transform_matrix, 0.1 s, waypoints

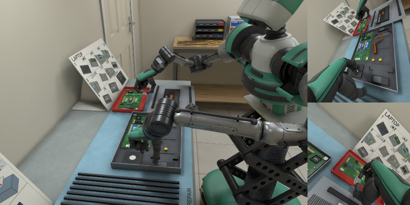R 555 -199 867, 2 0 -100, 98 -22 2, 6, tips 18 32 107, 18 61 108, 6 45 62, -10 42 56, -22 42 51. L 572 254 880, -2 0 -100, -44 90 1, 46, tips 15 -16 125, 24 -77 125, 6 -78 125, -10 -40 66, -22 -39 60. Base. Camera 606 769 1330, -9 -88 -47, -99 11 -2
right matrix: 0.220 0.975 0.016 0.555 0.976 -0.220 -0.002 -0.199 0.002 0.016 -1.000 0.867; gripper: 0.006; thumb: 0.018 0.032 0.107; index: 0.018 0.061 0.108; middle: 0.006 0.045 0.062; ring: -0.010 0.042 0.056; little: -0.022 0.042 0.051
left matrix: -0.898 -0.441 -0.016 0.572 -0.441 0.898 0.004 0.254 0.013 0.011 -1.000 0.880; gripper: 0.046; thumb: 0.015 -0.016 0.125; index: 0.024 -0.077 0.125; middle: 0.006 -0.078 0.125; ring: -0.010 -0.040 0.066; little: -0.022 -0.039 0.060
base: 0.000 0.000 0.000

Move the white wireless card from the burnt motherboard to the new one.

right matrix: 0.217 0.976 0.011 0.546 0.976 -0.217 -0.001 -0.123 0.001 0.011 -1.000 0.866; gripper: 0.000; thumb: 0.018 0.037 0.104; index: 0.019 0.054 0.105; middle: 0.006 0.044 0.063; ring: -0.010 0.043 0.056; little: -0.021 0.042 0.051
left matrix: -0.893 -0.450 -0.017 0.572 -0.450 0.893 0.004 0.254 0.013 0.011 -1.000 0.880; ring: -0.010 -0.041 0.066; little: -0.021 -0.040 0.060
base: 0.001 0.000 -0.001
